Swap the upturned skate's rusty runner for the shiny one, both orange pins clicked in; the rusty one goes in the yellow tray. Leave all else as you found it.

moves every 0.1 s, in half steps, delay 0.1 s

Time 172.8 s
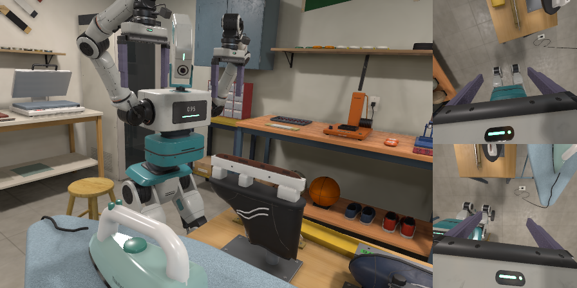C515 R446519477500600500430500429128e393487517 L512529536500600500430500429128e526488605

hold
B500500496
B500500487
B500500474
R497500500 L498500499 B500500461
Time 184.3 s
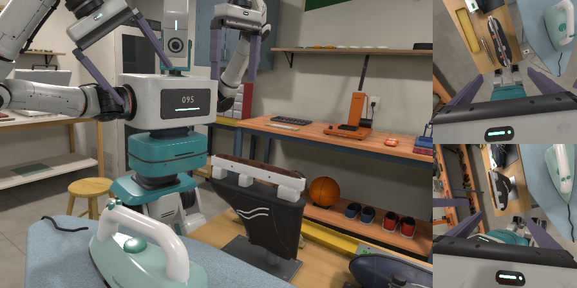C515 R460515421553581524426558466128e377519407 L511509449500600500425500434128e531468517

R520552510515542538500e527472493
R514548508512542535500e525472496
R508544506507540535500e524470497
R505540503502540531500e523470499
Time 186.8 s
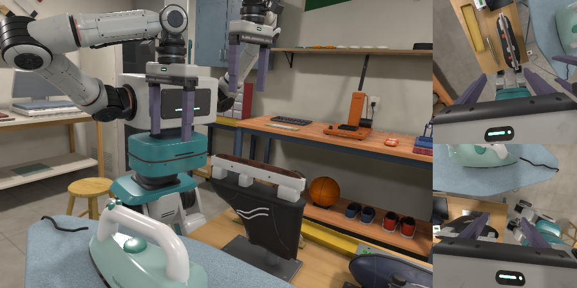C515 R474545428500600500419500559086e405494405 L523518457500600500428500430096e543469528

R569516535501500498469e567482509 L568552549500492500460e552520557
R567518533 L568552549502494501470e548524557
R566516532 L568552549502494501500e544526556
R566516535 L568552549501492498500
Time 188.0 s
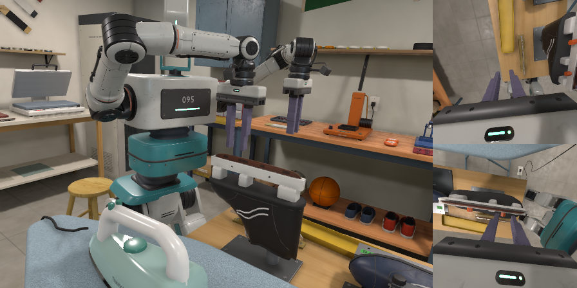C515 R517556450499600500419499559034e450490417 L566552488500600500440500420026e570489563

R500500500
hold
hold
L500500500
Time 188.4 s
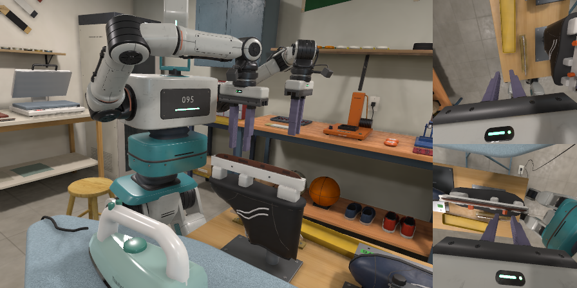C515 R518557450500600500419500559034e451490417 L567552488500600500440500420026e570490564

R498508499500500500492
R498524499
R500538497
R501542498
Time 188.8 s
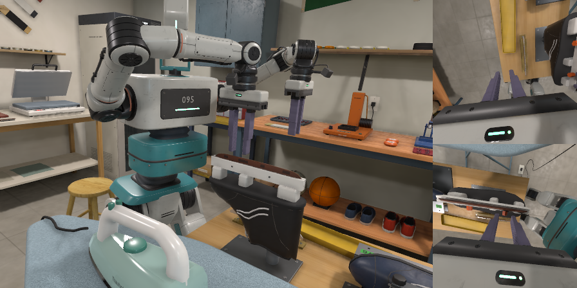C515 R518560450500600500419500559028e451491417 L567552488500600500440500420026e570490564

R500542500
R500538500
R498528499498500499500
hold
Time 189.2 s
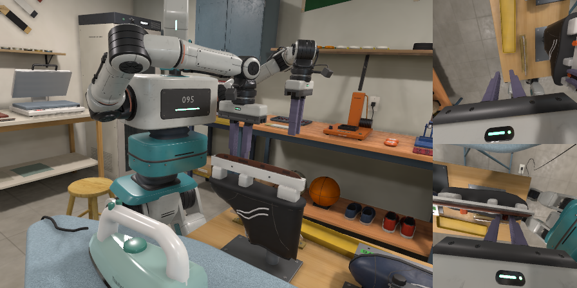C515 R518569450500600500419500559026e452494415 L567552488500600500440500420026e570490564

R500502500
hold
R500500500500500500474
hold
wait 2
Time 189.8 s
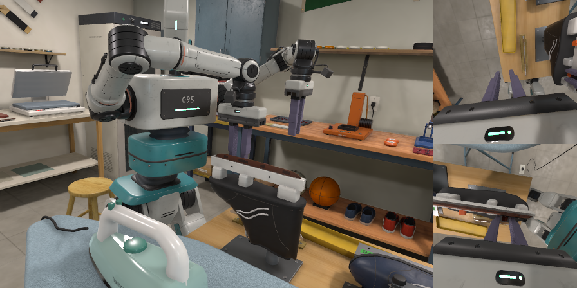C515 R518570450500600500419500559026e452495415 L567552488500600500440500420026e570490564

hold
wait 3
R506498509503500500500e505494506
R514498518504500498500
R520498527505500496500
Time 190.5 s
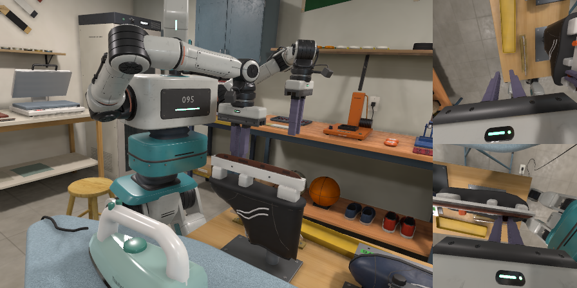C515 R518570450500600500419500559014e452494415 L567552488500600500440500420026e570490564

R526498536507500493500
R532498545510498493500
R532498548510498493500
R513502519
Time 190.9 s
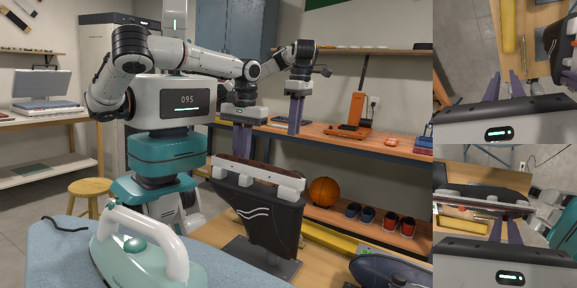C515 R521570454502600503420500559014e455495417 L567552488500600500440500420026e570490563

R503500502502500497500
hold
R500500500
R500504500499500502500
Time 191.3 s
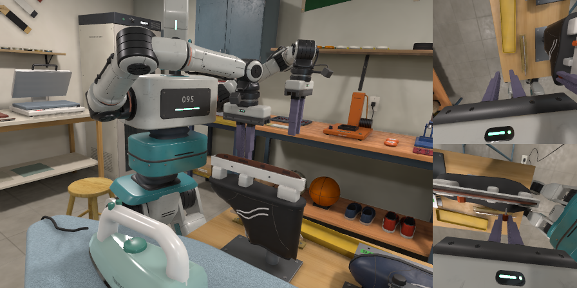C515 R523570457504600505420500559014e456495417 L567552488500600500440500420026e570490564

R497516493496500502500
R495530489494500505500
R492534487494500505500
R492528487495500504500
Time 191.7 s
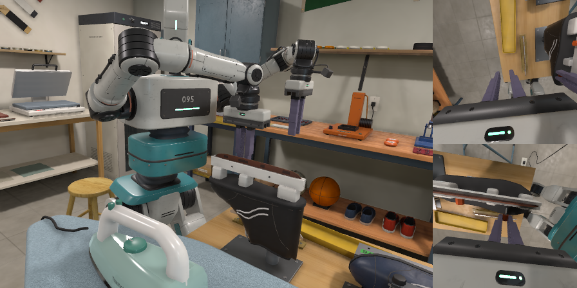C515 R523573455502600502419500559014e457496417 L567552488500600500440500420026e570490564

R492520487
R491512489500500500516
R495506494
R500502497
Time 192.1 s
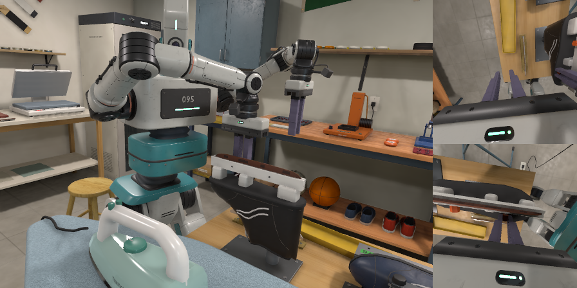C515 R521578453500600500419500559014e457498416 L567552488500600500440500420026e570490564

hold
hold
hold
hold
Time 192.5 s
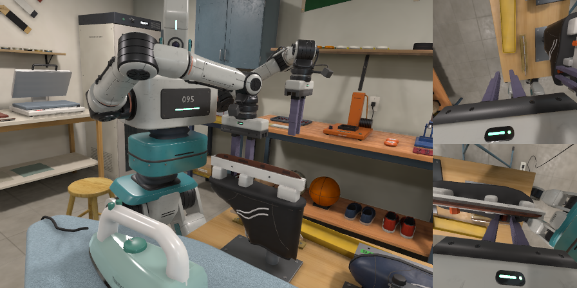C515 R521578452500600500419500559030e456498416 L567552488500600500440500420026e570490564

R500470500
R505442496
R525436476
R550444455499500502503
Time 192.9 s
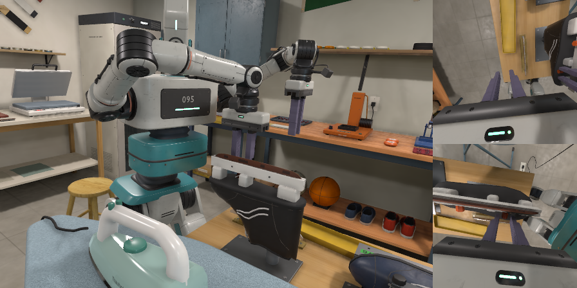C515 R521572452500600500419500559030e456496416 L567552488500600500440500420026e570490564

R568462440
R572480434e540514526
R563494439
R552502451
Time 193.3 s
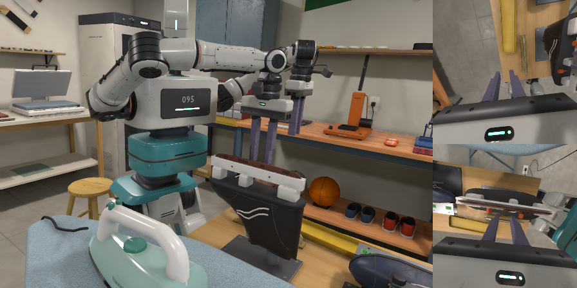C515 R535563440499600500419499559033e462497421 L567552488500600500440500420026e570490564

R530504472 L500500500
hold
hold
R500500500
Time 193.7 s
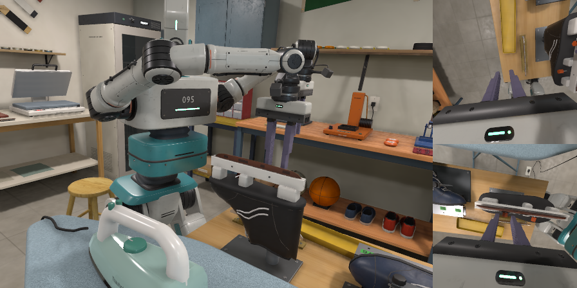C515 R542563433499600500419499559033e468500424 L567552488500600500440500420026e570490564

R501504498500500497493
R501514498
R501524498
R501530498
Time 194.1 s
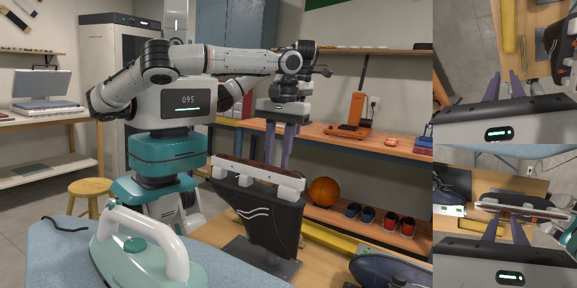C515 R542564433501600500419501559033e467500423 L567552488500600500440500420026e570490564

R500528500
R500516500
hold
hold
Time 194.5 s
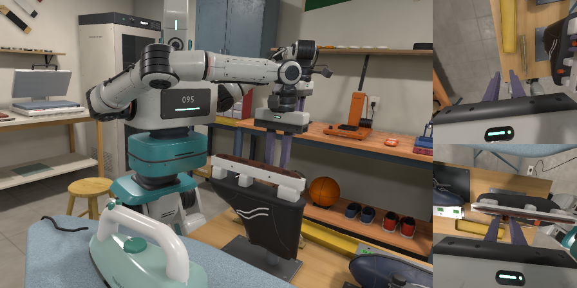C515 R542570433501600500419501559026e467503422 L567552488500600500440500420026e570490564

R500500500500500500474
hold
hold
hold
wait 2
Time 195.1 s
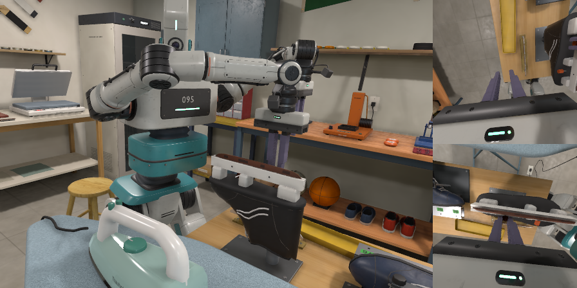C515 R542570433500600500419500559014e467503422 L567552489500600500440500420026e570490564

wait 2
R507500510501498498500
R514500518502498497500
R522500528506500495500
R528500537507498493500
R533500546509496491500
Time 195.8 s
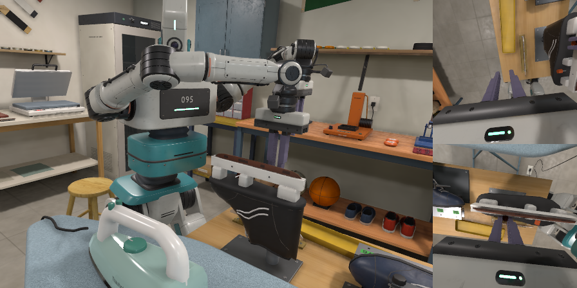C515 R542570433500600500420500560014e468503423 L567552488500600500440500420026e570490563

R534500549509496491500 L505502503500500500500
R513502519504500498500
R502498501
hold
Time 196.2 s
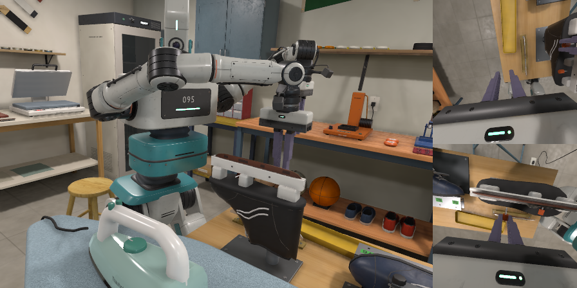C515 R547570440504600504419501559014e470504425 L568552489500600500440500420026e570490564

R500500500 L500500500
R500496500
R498474496 L500500500
R493450493501500498500 L497500498
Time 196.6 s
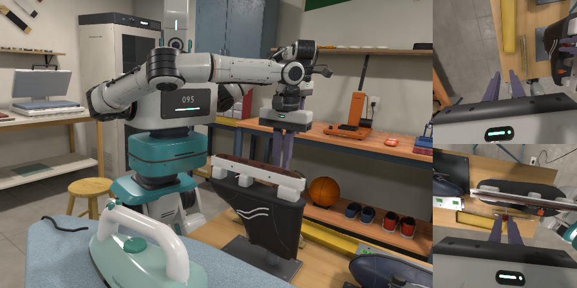C515 R547569440504600504419501559014e470504424 L567552488500600500440500420026e570490563

R479440478505500496500 L485502480
R464444462509500494500 L470504456
R449464444514500490500 L458506435
R442488436519500487500e411506429 L450508425
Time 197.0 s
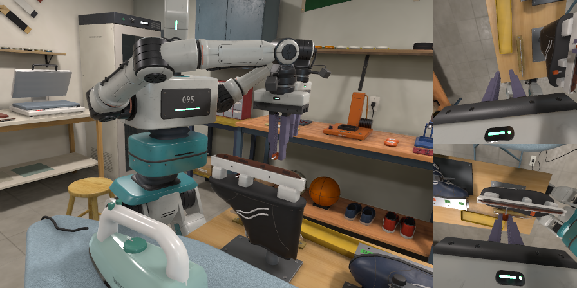C515 R541556433508599509419501559014e464499421 L563553482500600500440500420026e570488558

R441500435522500486500 L448508421
R439500434521498488500 L448506421e474480420
R439498437519498487500 L448506421e469484419
R441498438518500488500 L447508423e469492419
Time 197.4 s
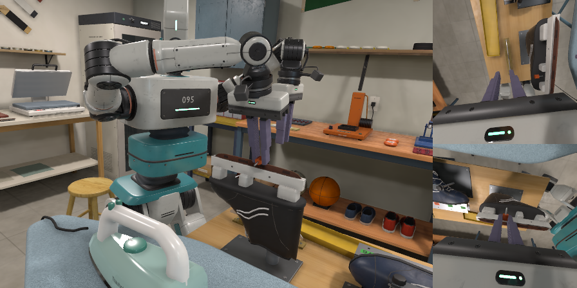C515 R528556419519595525419501559014e443503406 L551554464500600501440501420026e565484540

R450500447515500489500 L445508422e468498421
R463500459513500492500 L448508421e464502420
R481500479 L450508422e460506422
R495498494 L450508425
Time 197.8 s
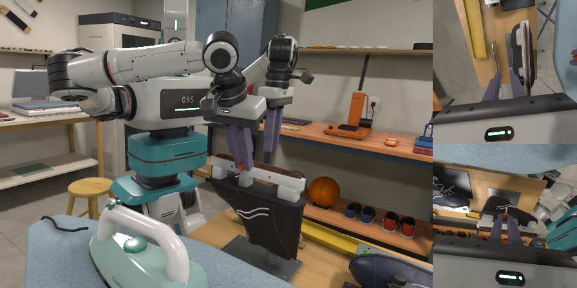C515 R518555408526590535419501559014e428509399 L539556447500600501440501420026e558483522

L457506437497498500500
L466504451
L483502473
hold
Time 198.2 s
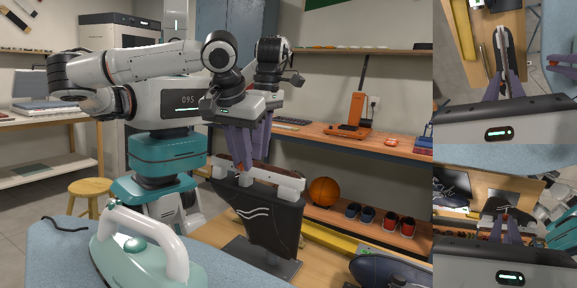C515 R517555408526590535419501559014e428510399 L530557434500600500441500419026e549486507

hold
L502500501500500500500
hold
L500502500500500500492
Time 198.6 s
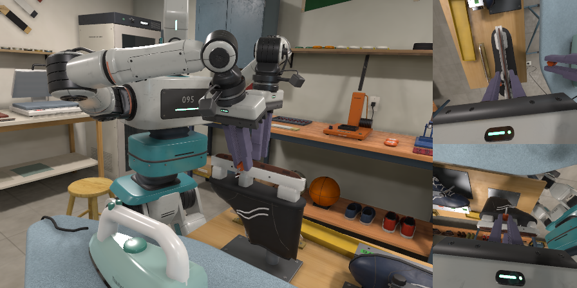C515 R517555408526590535419501559014e428510399 L530557434500600500441500419026e549486507

L501512498
L501522498
L501526498500502500500
L501524498e500504497
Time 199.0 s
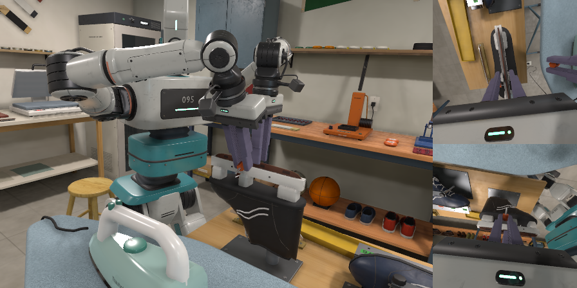C515 R517555408526590535419501559014e428510399 L530561434500600500441500419022e549487506

L500516500
R500500500
hold
L500498500500500500482
